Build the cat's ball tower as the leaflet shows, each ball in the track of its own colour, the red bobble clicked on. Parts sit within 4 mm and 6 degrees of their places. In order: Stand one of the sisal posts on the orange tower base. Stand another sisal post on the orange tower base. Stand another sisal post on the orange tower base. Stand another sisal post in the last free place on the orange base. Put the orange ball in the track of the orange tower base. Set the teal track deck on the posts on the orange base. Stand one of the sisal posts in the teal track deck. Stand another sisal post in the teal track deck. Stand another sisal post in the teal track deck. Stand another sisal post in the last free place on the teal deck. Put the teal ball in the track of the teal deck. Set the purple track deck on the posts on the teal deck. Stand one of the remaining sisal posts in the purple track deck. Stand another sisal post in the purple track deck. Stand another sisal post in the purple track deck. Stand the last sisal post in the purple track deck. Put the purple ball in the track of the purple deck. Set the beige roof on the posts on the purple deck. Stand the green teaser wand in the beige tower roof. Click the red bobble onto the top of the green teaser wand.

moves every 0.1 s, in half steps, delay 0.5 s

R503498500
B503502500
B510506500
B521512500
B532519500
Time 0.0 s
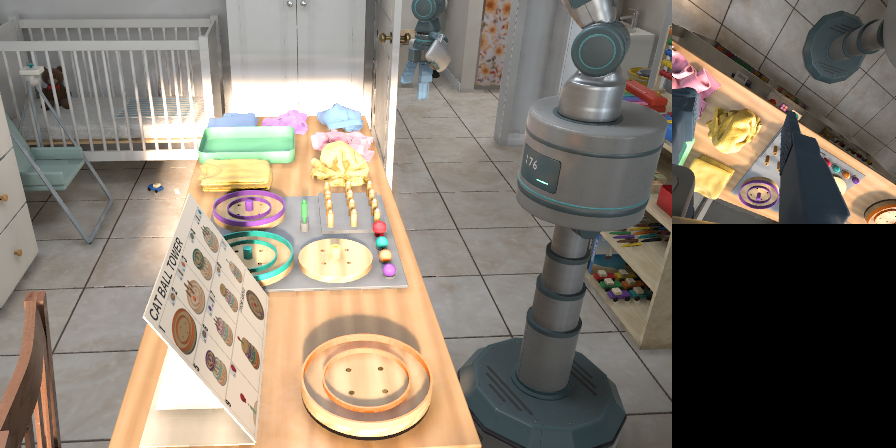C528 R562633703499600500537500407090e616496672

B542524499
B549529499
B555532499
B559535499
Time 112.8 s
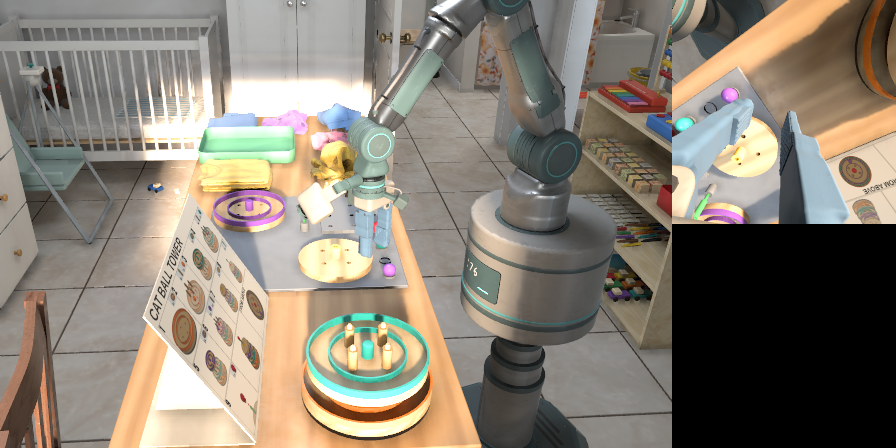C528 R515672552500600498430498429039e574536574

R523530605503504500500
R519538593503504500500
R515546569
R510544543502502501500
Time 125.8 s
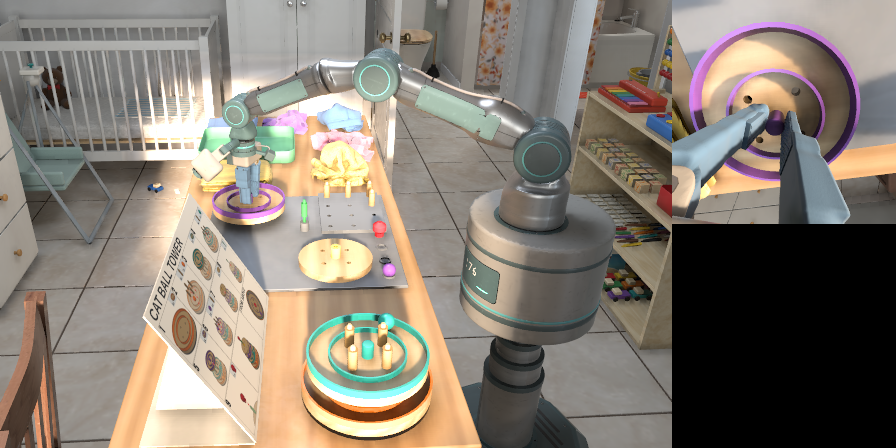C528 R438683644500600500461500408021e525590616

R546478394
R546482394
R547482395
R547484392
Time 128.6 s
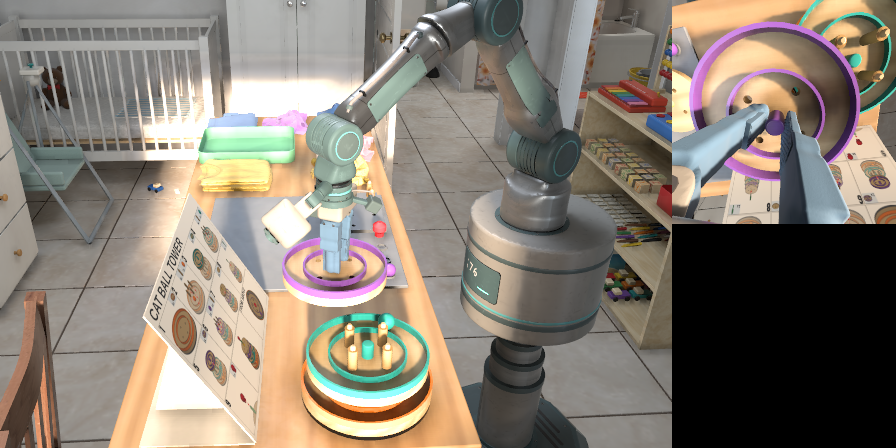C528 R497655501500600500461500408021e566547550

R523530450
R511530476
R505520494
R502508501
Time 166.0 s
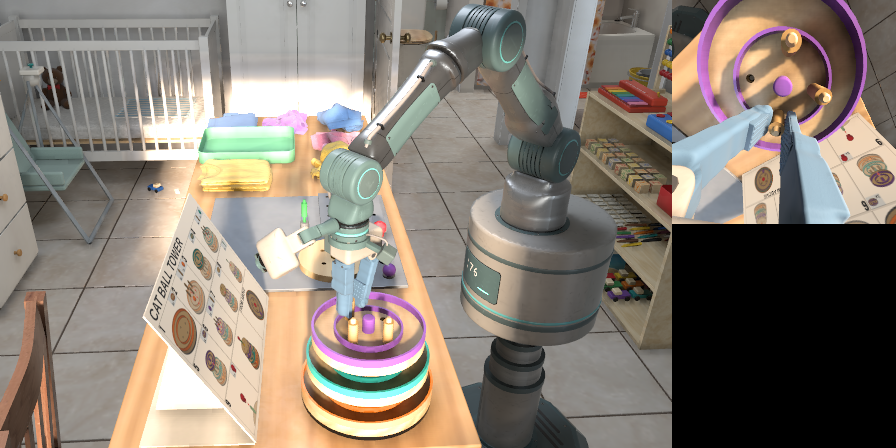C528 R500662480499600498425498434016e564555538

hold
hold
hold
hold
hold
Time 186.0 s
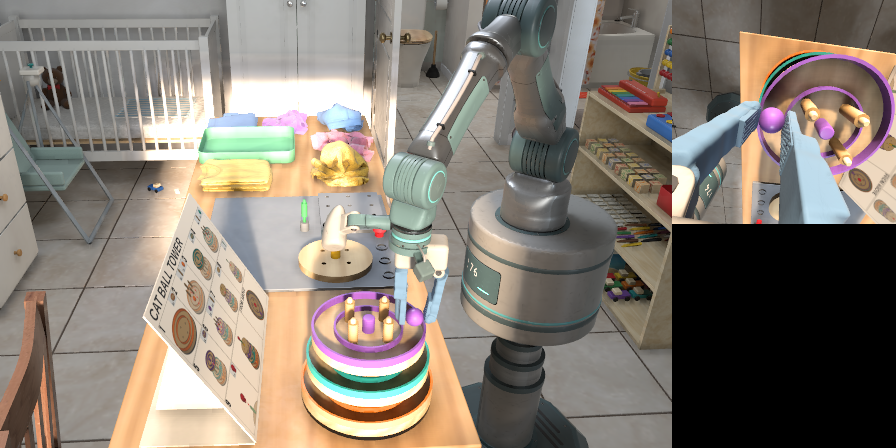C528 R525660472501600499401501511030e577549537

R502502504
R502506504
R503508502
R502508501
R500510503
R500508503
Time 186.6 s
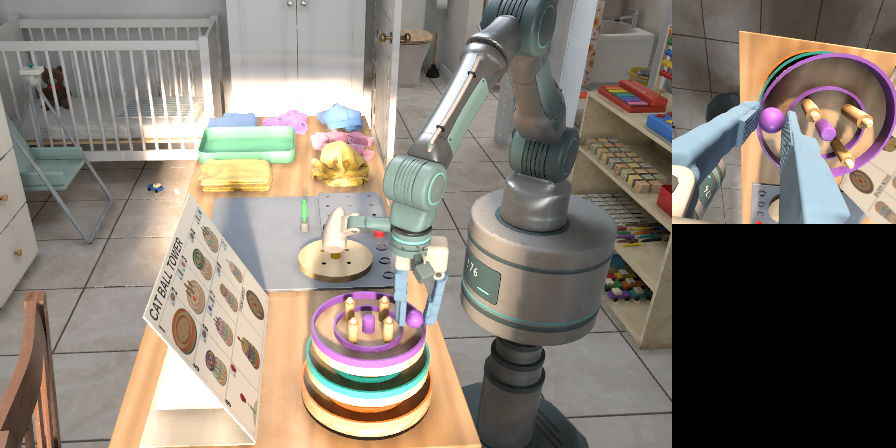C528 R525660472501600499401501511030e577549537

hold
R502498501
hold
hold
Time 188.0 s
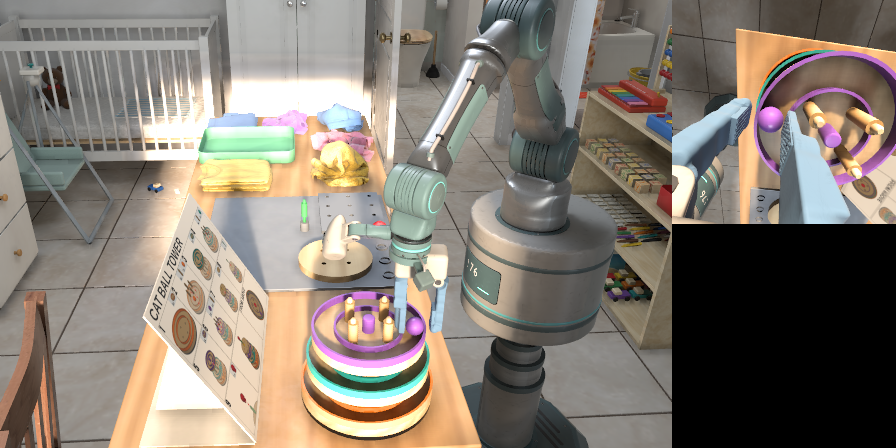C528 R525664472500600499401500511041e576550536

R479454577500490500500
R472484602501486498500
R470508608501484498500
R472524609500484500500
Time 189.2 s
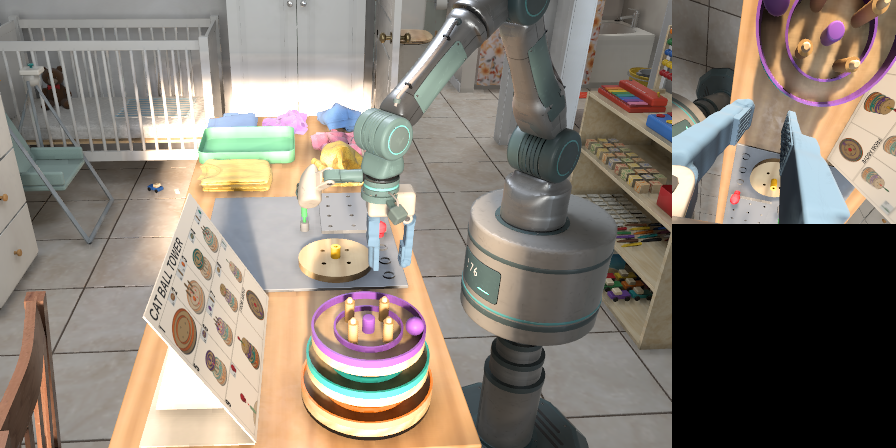C528 R515654510501600499400500492038e577538559

R471530607502484501500
R471530607502484501500
R473530608501484498500
R473532608501484498500
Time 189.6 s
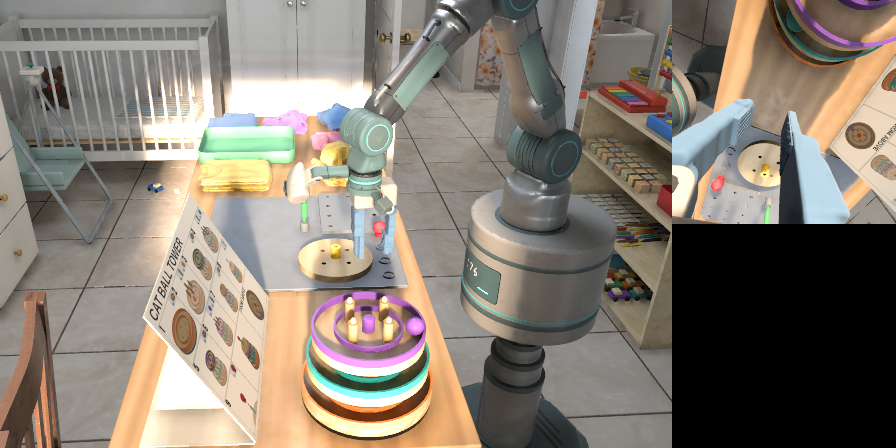C528 R509661531500600499402500480038e574537567

R473536605502486501500
R475542599502486501500
R477546589502486501500
R482550567502490501500
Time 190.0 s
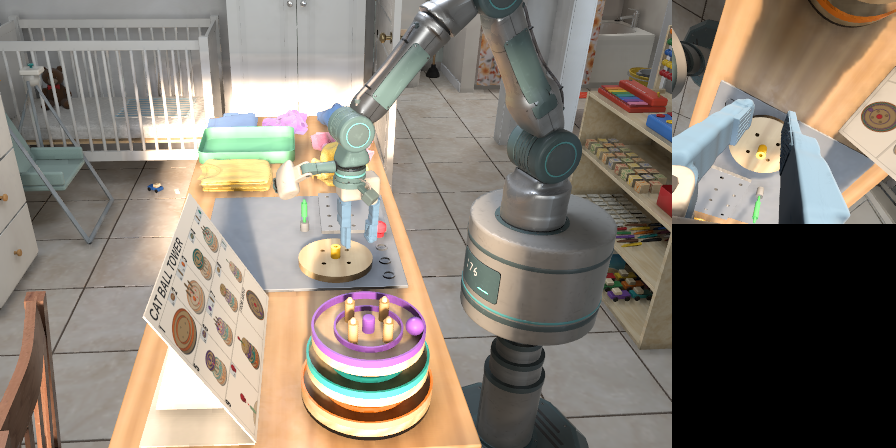C528 R503667550500600499404499471038e570538572

R489550544502494501500
R497540520
R500526507
R503510500
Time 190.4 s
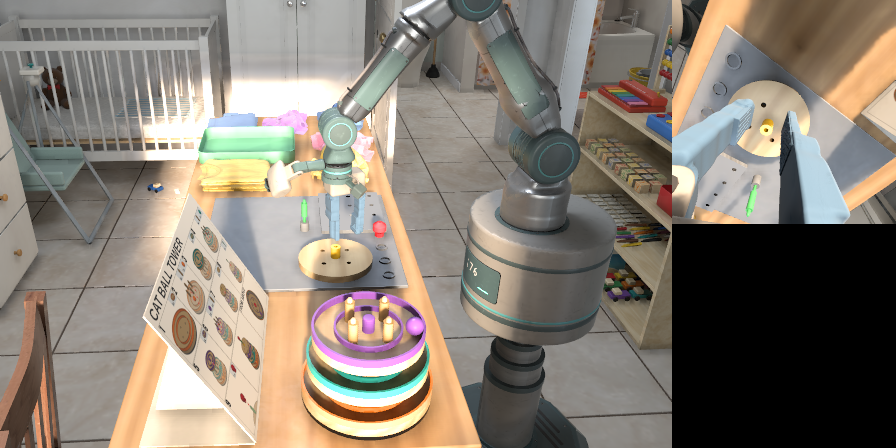C528 R497676574501600499408500460038e560543582

hold
hold
R502500497
R502514497
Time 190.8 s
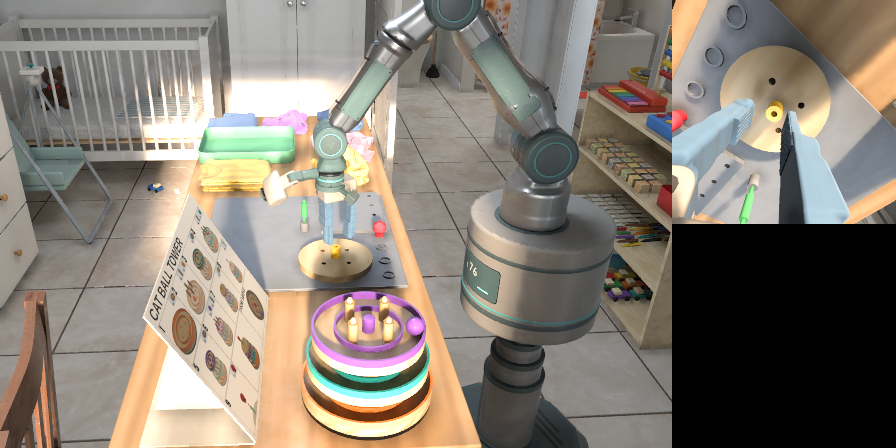C528 R495685582501600499410500456038e554547585

R504526498502500501493
R504532501
R504528501
R504518501
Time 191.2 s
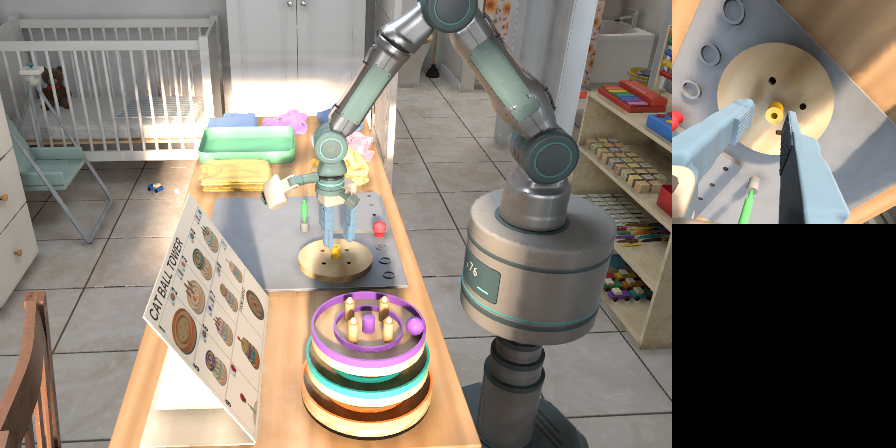C528 R495686582500600499410500456038e553547585

R504508501500500500482
hold
hold
hold
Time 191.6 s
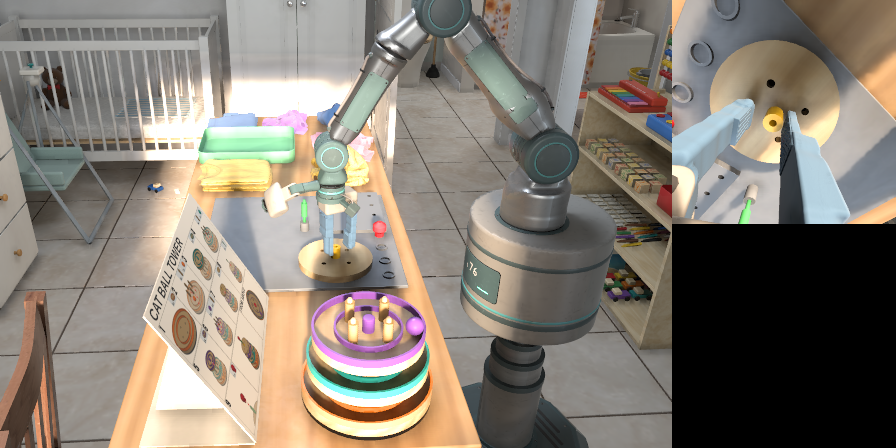C528 R495692582500600500410500456031e550550584

hold
hold
R501494498
R501482498
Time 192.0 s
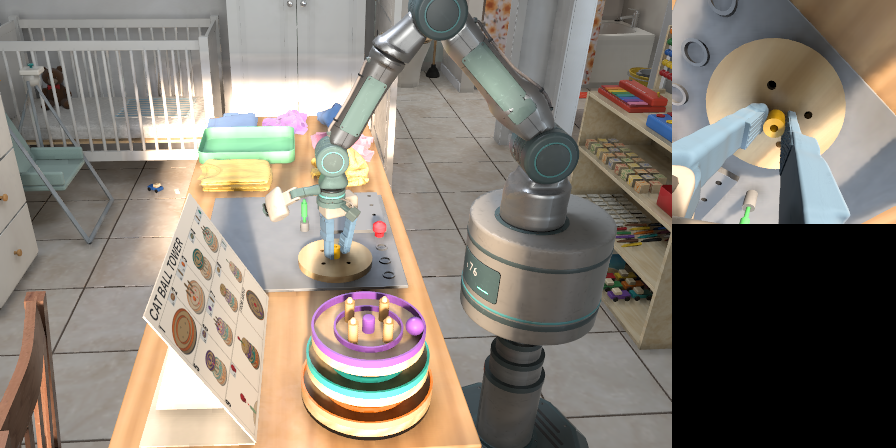C528 R495694582500600500410500456022e549551584

R502462497
R504438485
R506420469
R507418442
R510424417
R513434401
R515440398
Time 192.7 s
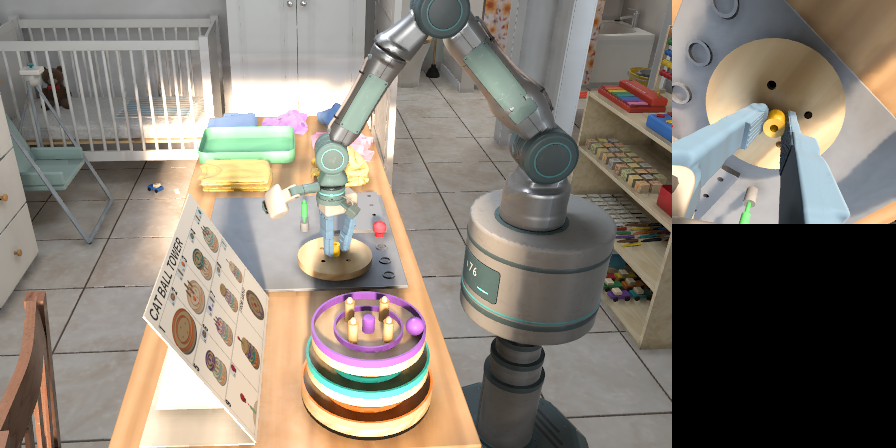C528 R495689582500600500410500456021e553548584

R515446395
R513448394
R514450393
R513450394
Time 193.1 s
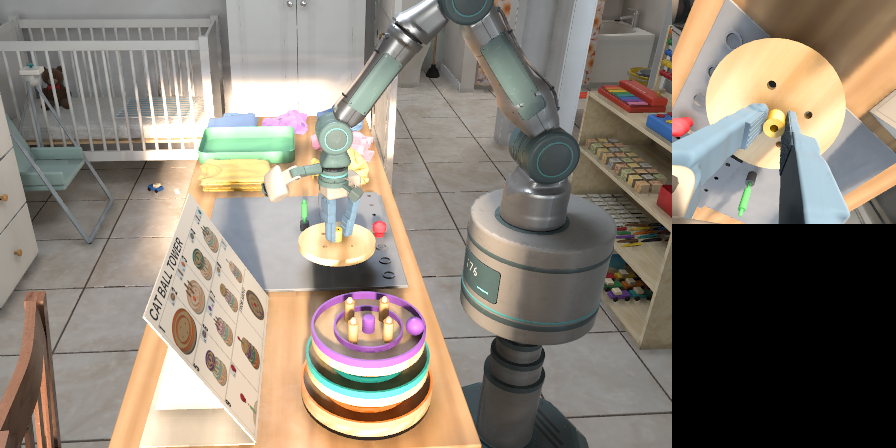C528 R497674569500600500410500456021e563541578

R513448394
R513448394
R513448394
R513450394
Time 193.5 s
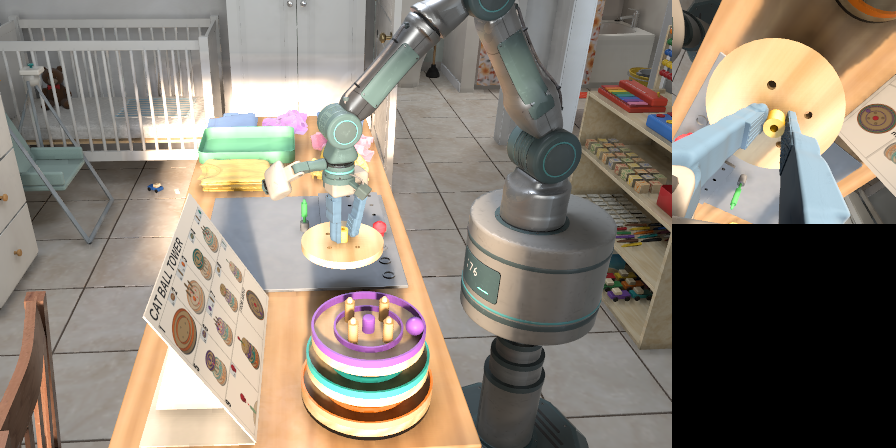C528 R499663548500600500410500456021e569539570

R513448394499500502500
R515450395
R515448395
R512450396
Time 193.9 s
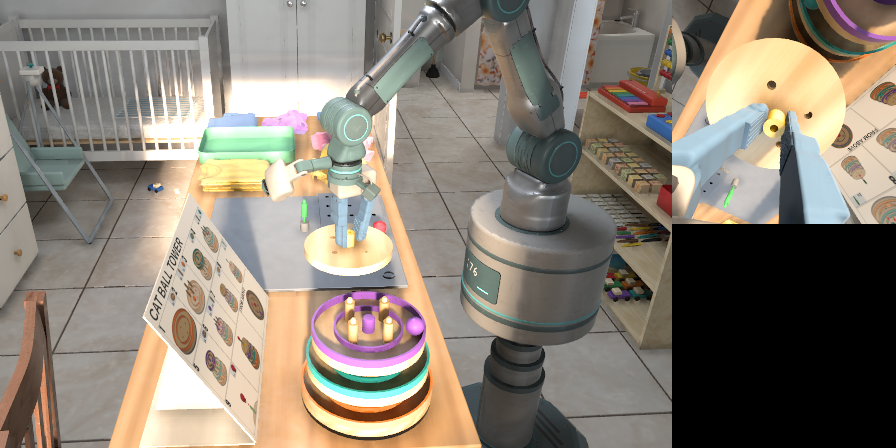C528 R502654526500600500410500456021e573539563

R513452394
R515462395
R514484400
R511512413
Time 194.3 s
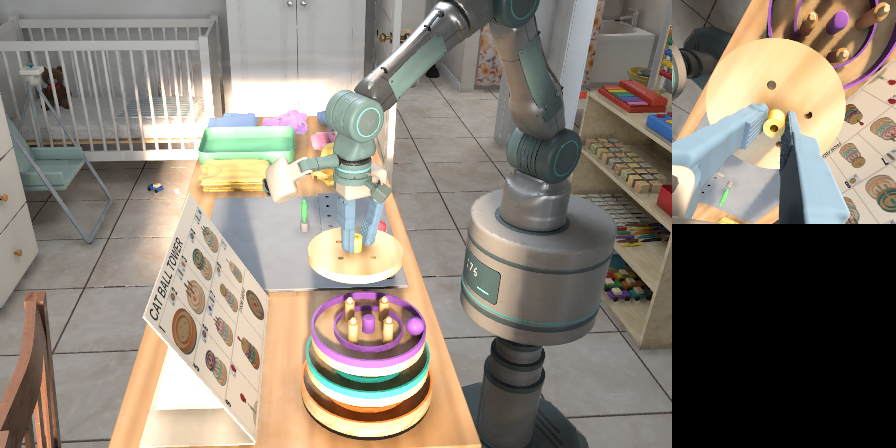C528 R504644504500600500410500456022e574541555

R506540449
R504554485
R501546506
R502528507
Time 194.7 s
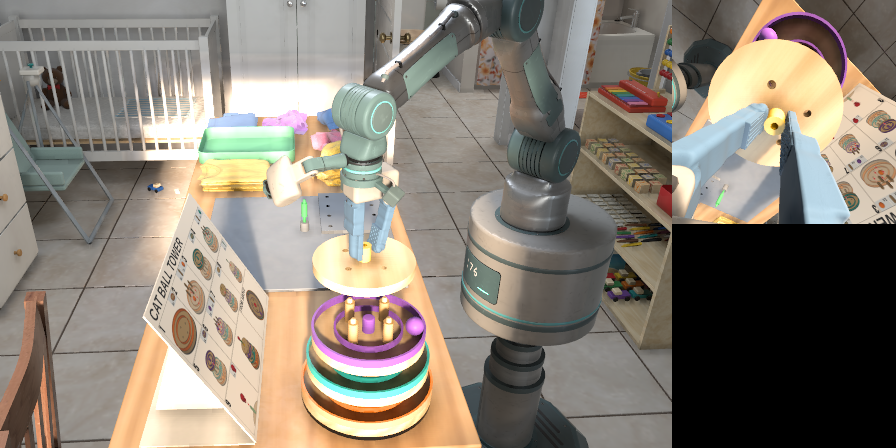C528 R507635482500600500410500456021e572547544

R502512504
hold
hold
hold
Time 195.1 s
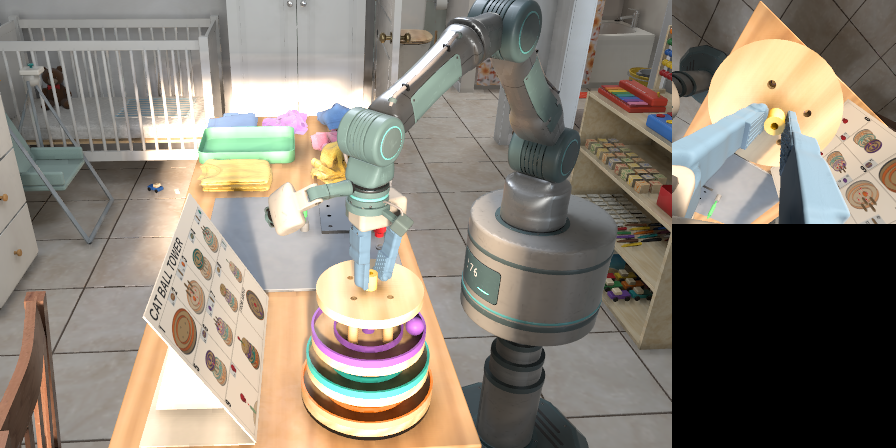C528 R508644473500600500410500456021e570551538

R500494503
R502492501
R502490501
R502490504
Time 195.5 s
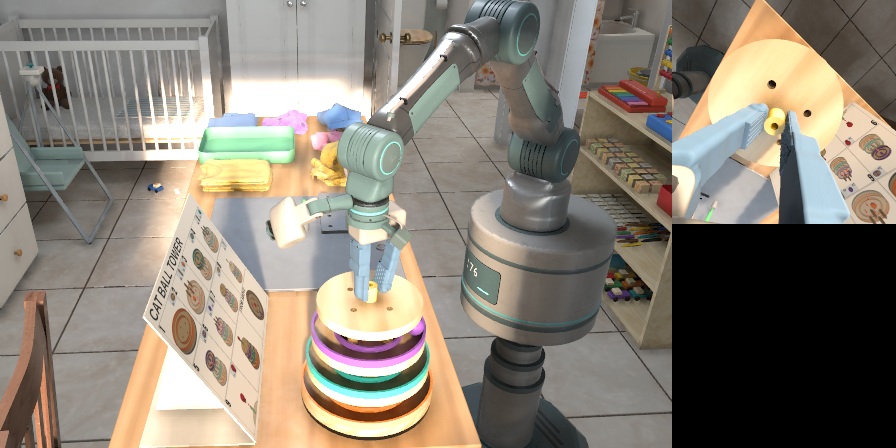C528 R508647473500600500410500456021e570552538

R502494504
R502500504
R500506503
R502508504
R502508504
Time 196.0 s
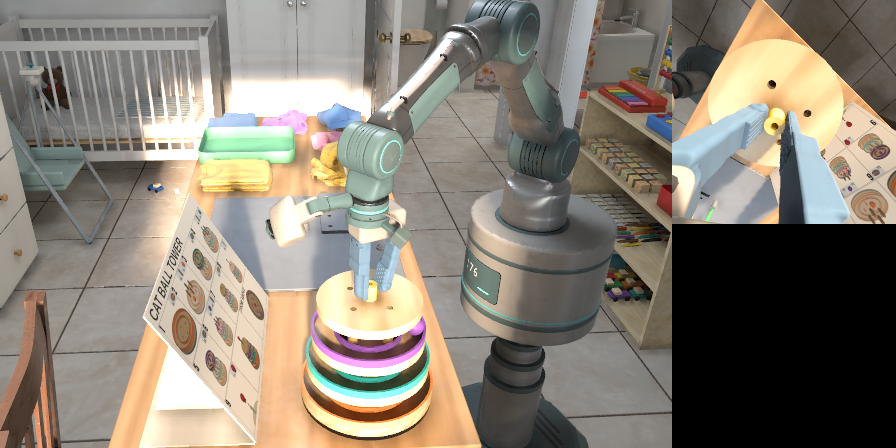C528 R508646473500600500410500456021e570552538

R502508504
hold
hold
hold
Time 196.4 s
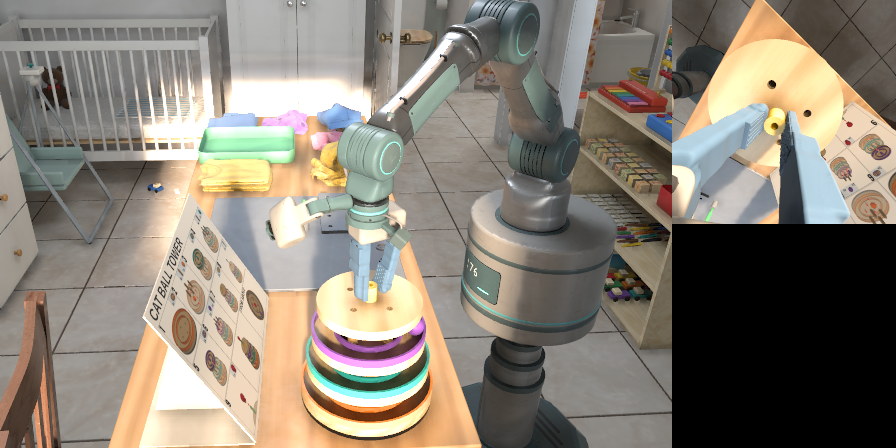C528 R507648473500600500410500456021e570552538

R502498501500500500511
hold
hold
hold
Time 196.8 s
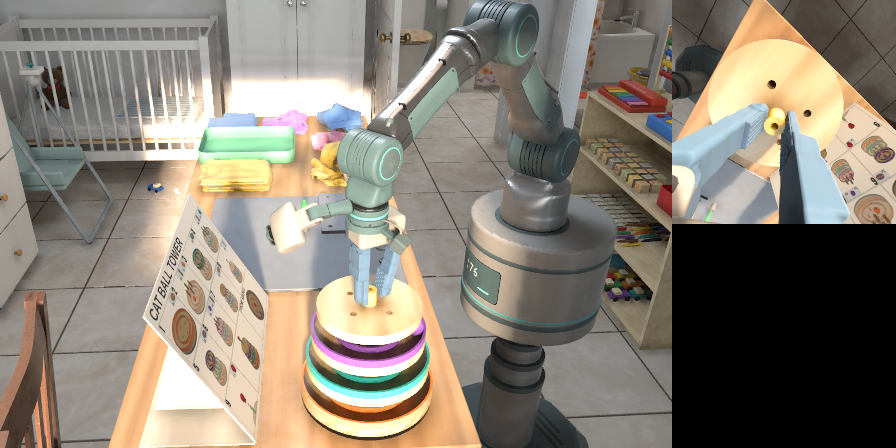C528 R508650473500600500410500456021e569552538

hold
R500486503
R498468503499500502497
R495446514499498502500
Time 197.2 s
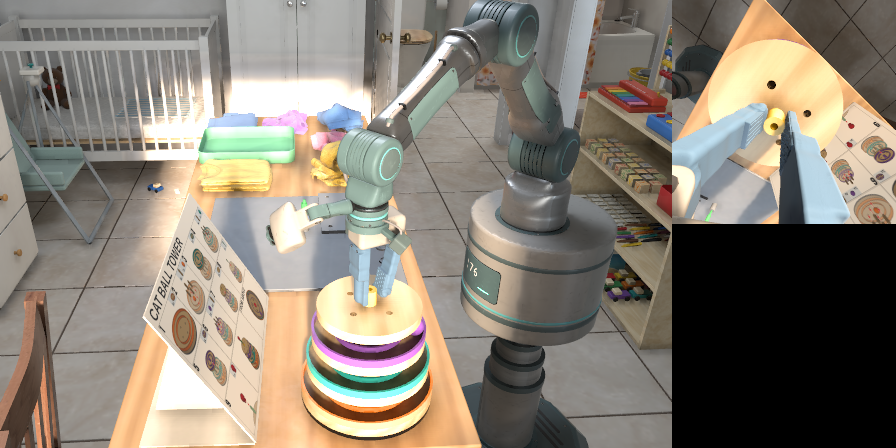C528 R508650473500600500410500456033e569553537

R494430531500496500500
R489442564500492500500
R481470597500488500500
R478498617500484500500
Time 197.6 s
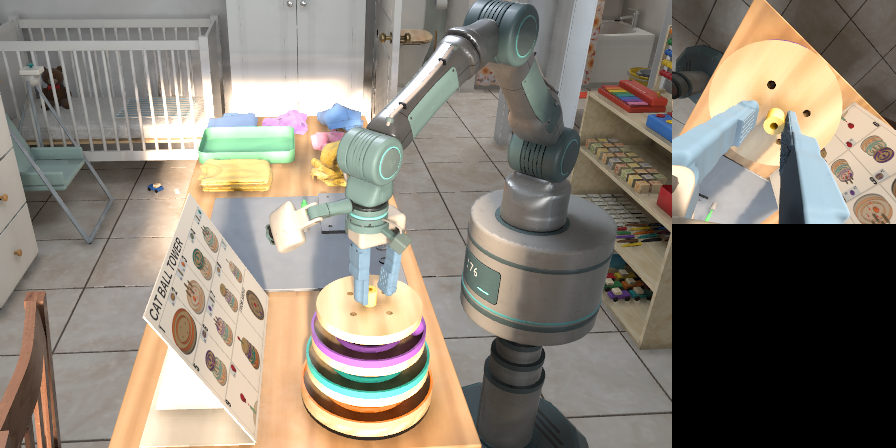C528 R507647473500600500410500456033e570552538

R476512620501484498500
R477520619501484498500
R478522617501484498500
R480520618500484500500
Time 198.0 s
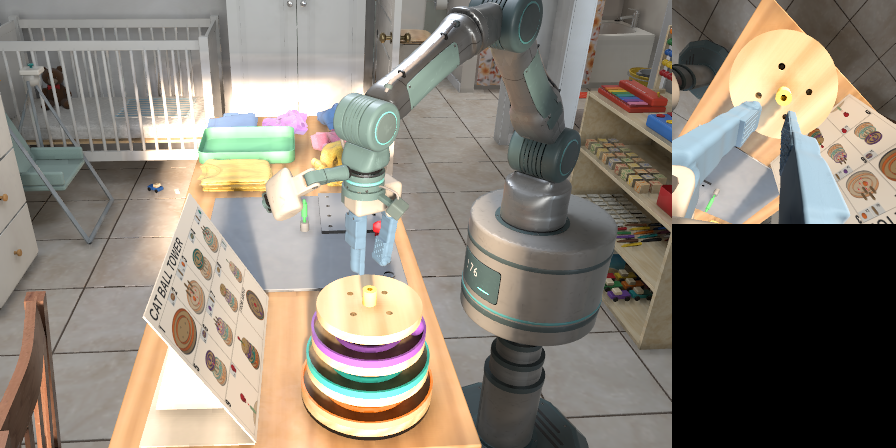C528 R505637484499600499413499451030e572546546

R480520618500484500500
R477520619502484501500
R477522619503486500500
R478520617502486501500
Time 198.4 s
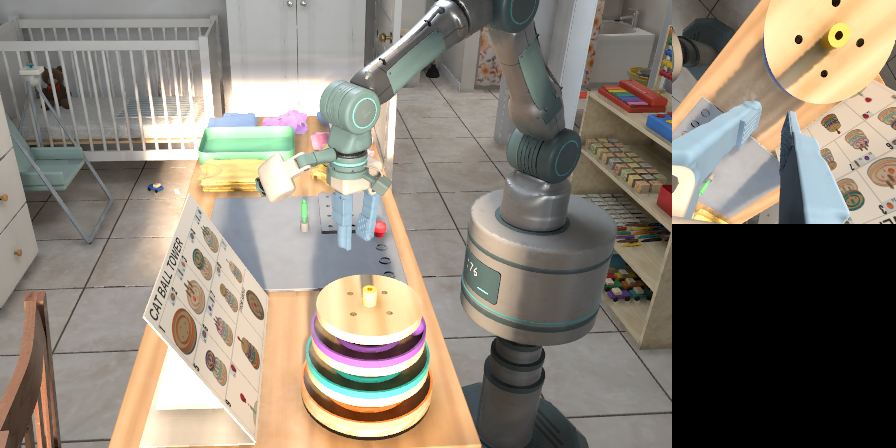C528 R500641508500600499419500441030e573541558

R478520617502484501500
R480520615502484501500
R480522615501484498500
R478522617501484498500
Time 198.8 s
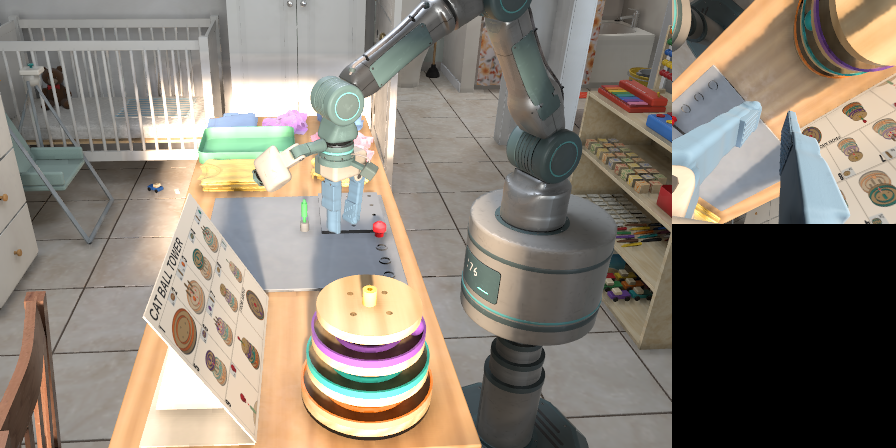C528 R495646532500600499426499433030e572538567

R478522617503484500500
R480522615502486501500
R478522614502486501500
R477522616502484501500
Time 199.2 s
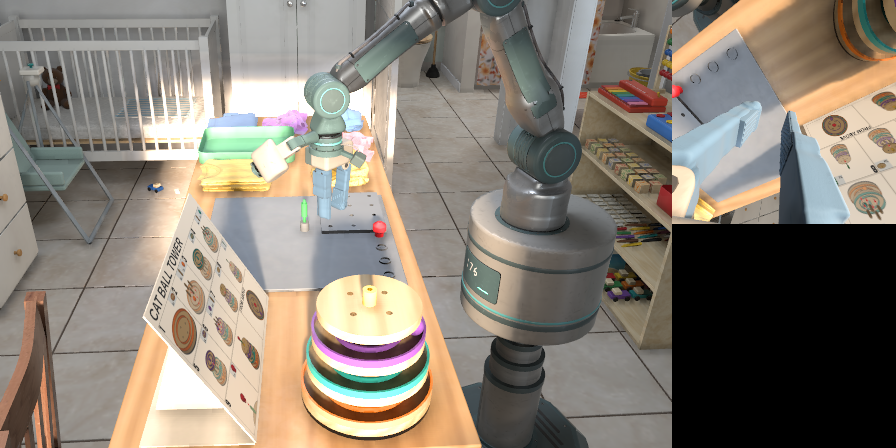C528 R491650552499600499433499426030e571538574

R478522614502484501500
R480522615502484501500
R481524614503486500500
R479530610503486500500
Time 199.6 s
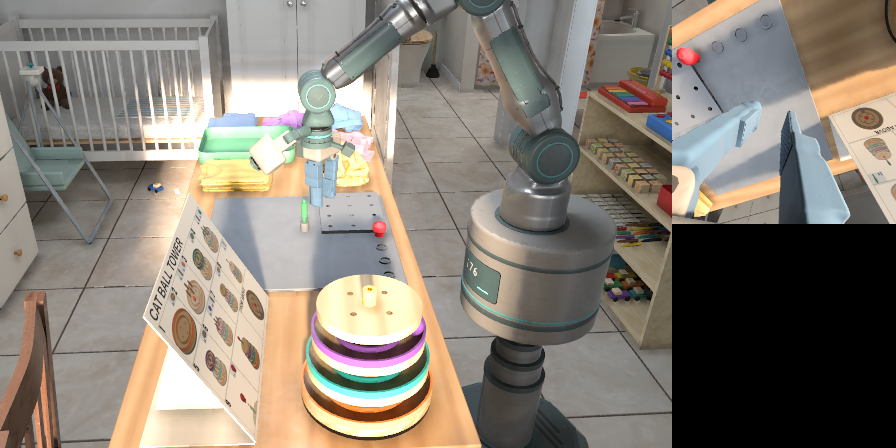C528 R486656579500600499443499418030e565539584

R481536604502486501500
R484544586502488501500
R490548563502492501500
R494542534
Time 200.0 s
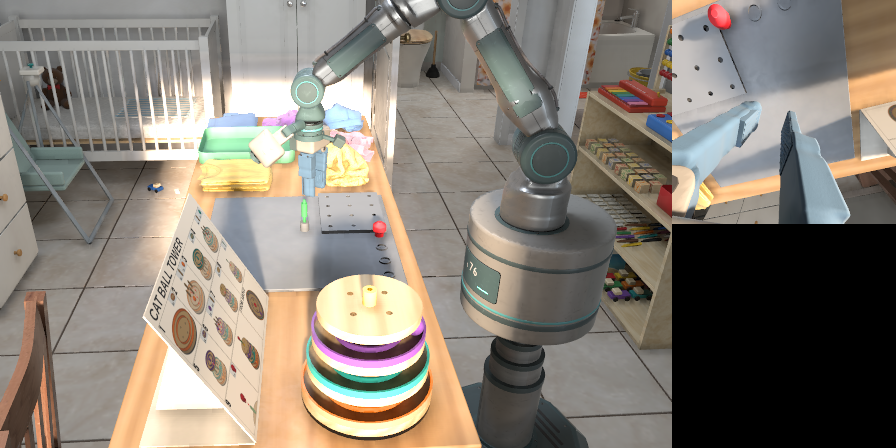C528 R481661603500600499452499412030e559543594

R500530513502498501500
R502516501
hold
hold
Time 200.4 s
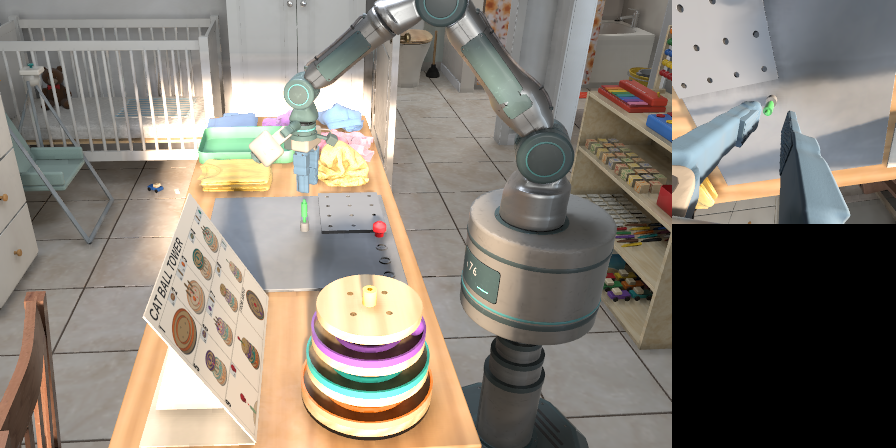C528 R478670621500600499460499408030e552550603

hold
R503502500
R501516498
R501532498
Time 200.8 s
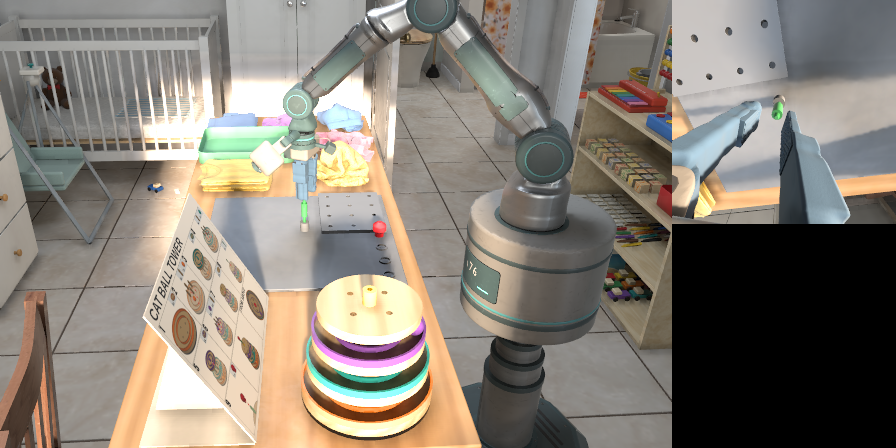C528 R477675623499600500461500408030e550552604

R501544498
R503544500500500500493
R504534501
R506520502
R506508502
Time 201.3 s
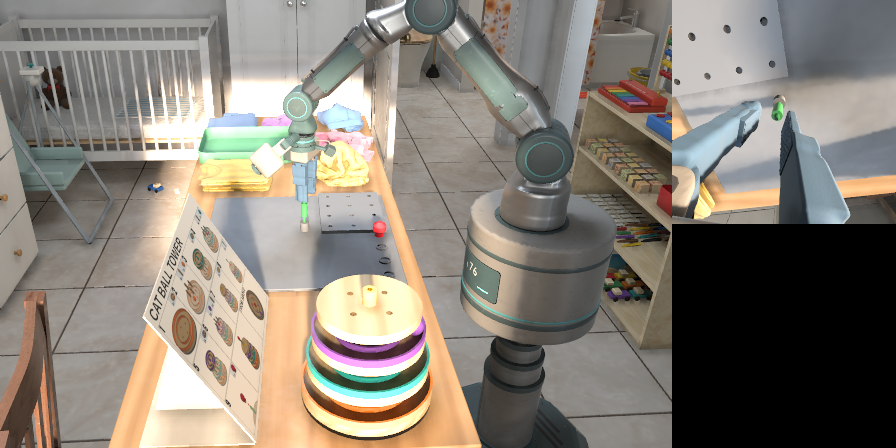C528 R477678623499600500461500408030e548553604

R504504501500500500487
hold
hold
hold
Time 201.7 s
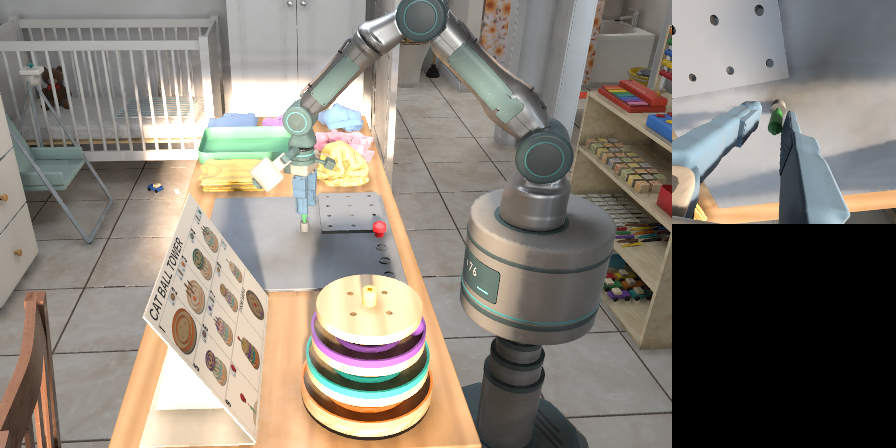C528 R477686623500600500461500408023e545557605

hold
hold
R501494498
R501480498
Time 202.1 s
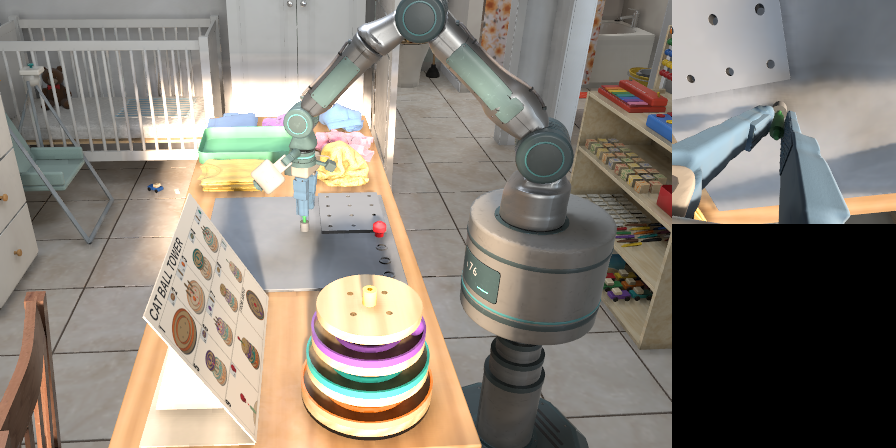C528 R478686624500600500461500408014e545557606

R502458497
R503430492
R507416478
R513416447
R519428419
R524440400
R526452394
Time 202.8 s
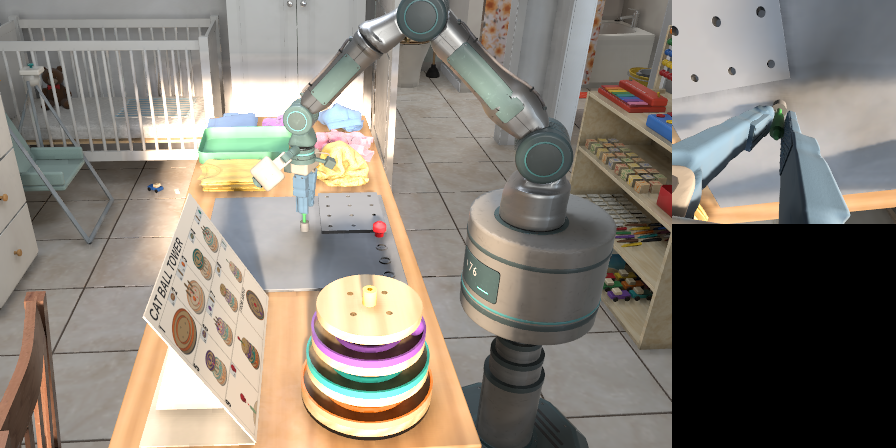C528 R478681623500600500461500408014e548554604

R526458391
R526462391
R526464391
R527464389
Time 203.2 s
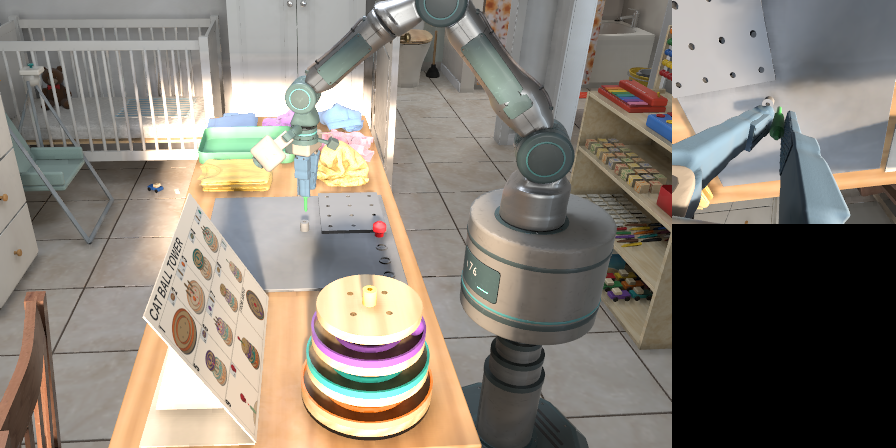C528 R480666612499600500461500408014e557545596

R525462388
R525462388
R524462390
R527464389
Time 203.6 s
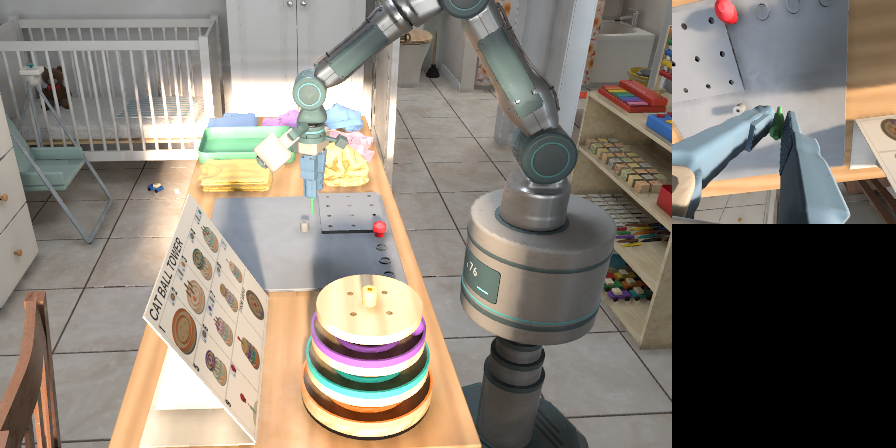C528 R484659592500600500461500408014e563541589

R527464389
R526464391
R524464390
R524464390
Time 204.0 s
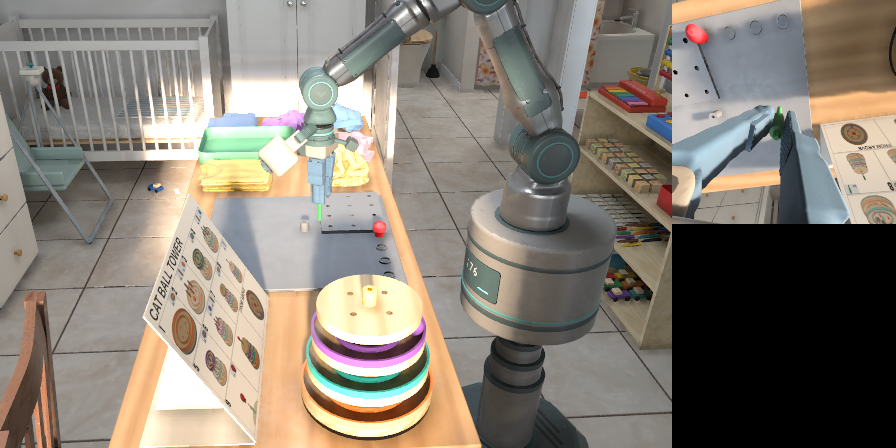C528 R489651567500600500461500408014e570537579

R526464391
R526464391
R526464391
R526464391
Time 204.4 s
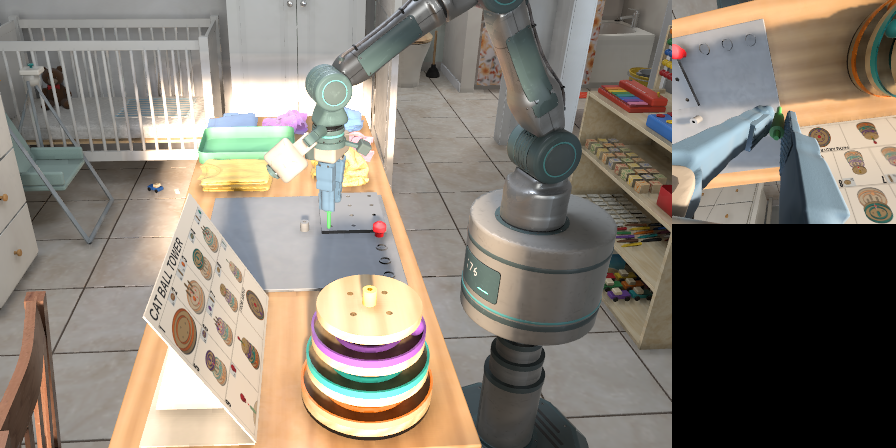C528 R494644545500600500461500408014e574536571

R524462393
R524464393
R526464391497502500500
R526468391
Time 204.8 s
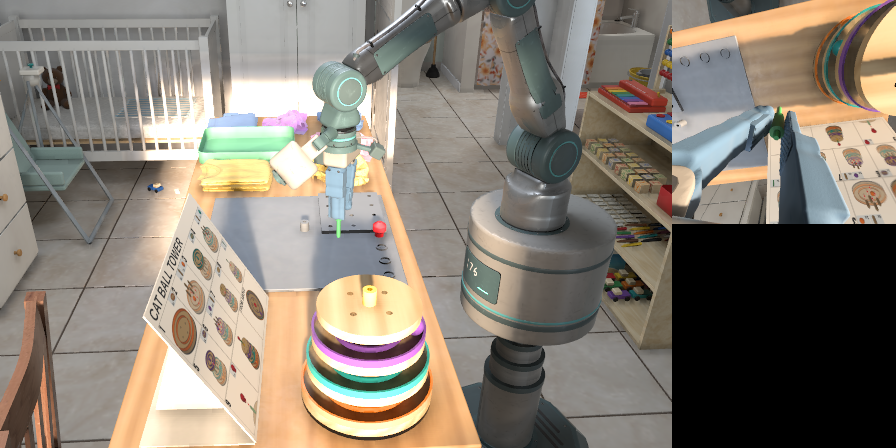C528 R499637522500600500461500408014e576537564

R524474393
R523488401
R520508422
R514520445
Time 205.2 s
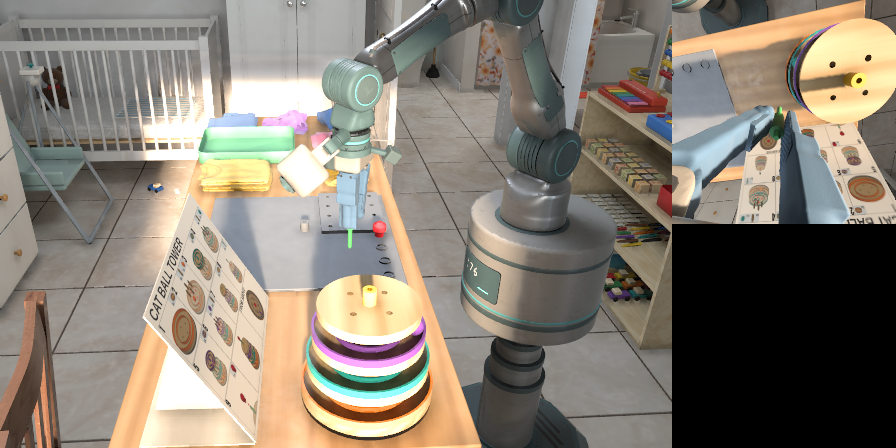C528 R504630500501600500461500408014e575541554

R507524475
R502518494
R502510504
hold
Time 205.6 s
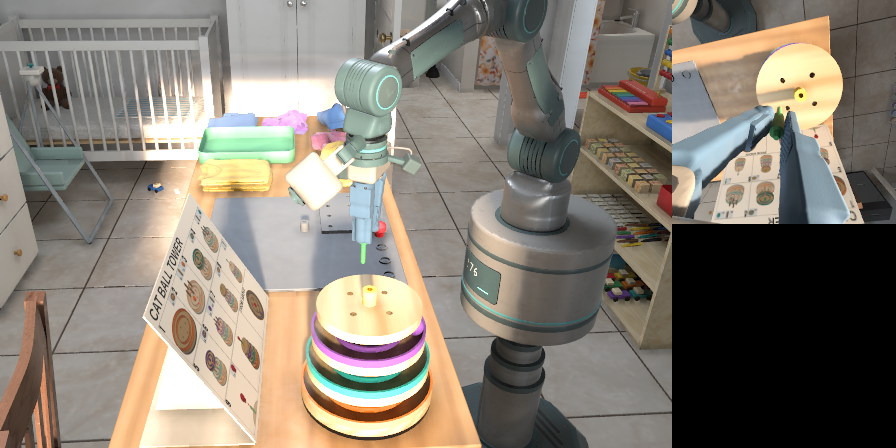C528 R508626478501600500460500408014e574546543

hold
hold
hold
R503500502
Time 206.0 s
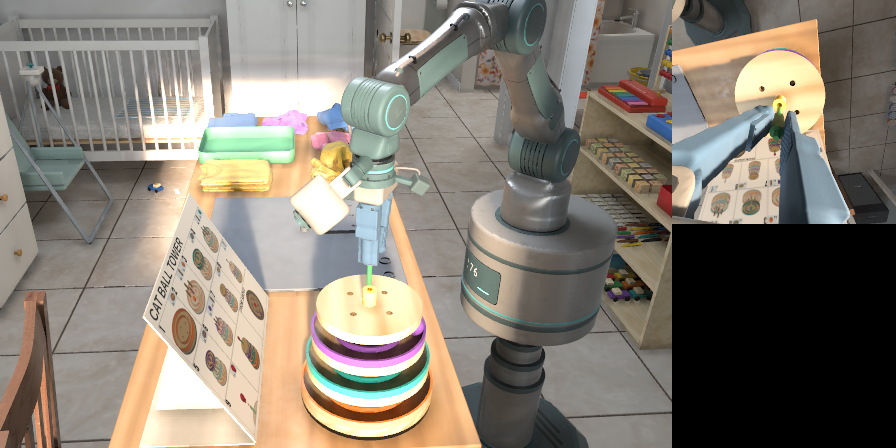C528 R509631473501600499460499408014e573548541

R503502502
R503506502
R503508502
R502510504
R502508504
R502508504
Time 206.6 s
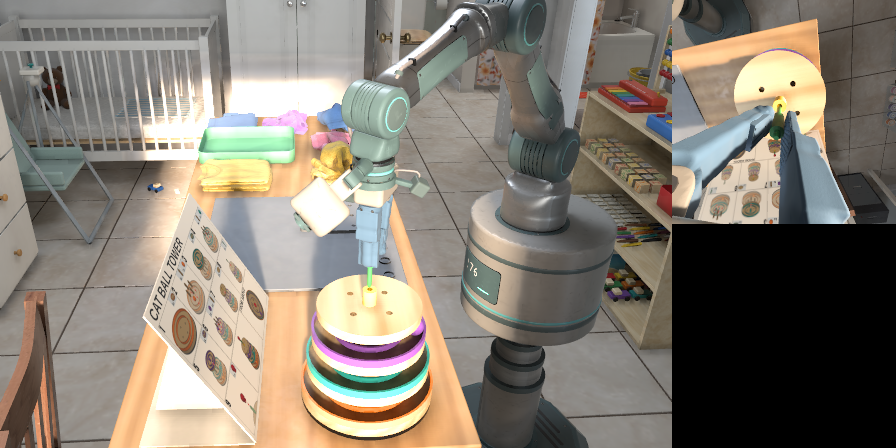C528 R509631473501600499460499408014e573548541

R502508501
R502510501
R500510503
R502510504
